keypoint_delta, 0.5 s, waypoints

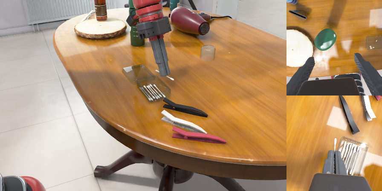R 47 362 706, 23 93 -30, -80 0 -60, 1. L -57 125 1024, 0 100 0, 38 0 -92, 80. Camera 422, -2 53 85, 100 3 0

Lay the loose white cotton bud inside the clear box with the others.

R470502502479500482482499495 L500500500500500500500500500
